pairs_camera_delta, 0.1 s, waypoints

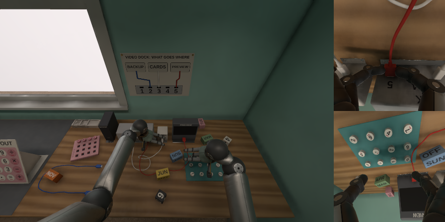R 200 240 694, 8 42 90, -99 -5 11, 88, tips 0 -53 145, 23 103 129, 0 52 146, -23 103 129. L -122 200 889, 7 51 86, -99 -4 11, 16, tips 0 19 128, 23 -104 128, 0 -15 131, -23 -103 128. Base. Head 0 44. Camera 1554, 0 -72 -70

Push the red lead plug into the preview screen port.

R: position x=+0 y=+0 z=+1 grip=-1 thumb thumb_x=+0 thumb_y=+0 thumb_z=+0 index index_x=+0 index_y=+0 index_z=+0 middle middle_x=+0 middle_y=+0 middle_z=+0 ring ring_x=+0 ring_y=+0 ring_z=+0 | L: position x=+0 y=+0 z=+0 rotation rx=-0.1 ry=+0.4 rz=+0.1 grip=+14 thumb thumb_x=+0 thumb_y=+4 thumb_z=+1 index index_x=+0 index_y=+1 index_z=+1 middle middle_x=+0 middle_y=-10 middle_z=-1 ring ring_x=+0 ring_y=+1 ring_z=+1 | base forward=+0 left=+1 turn_left=+0.0 | head pan=+1.0 tilt=-0.5
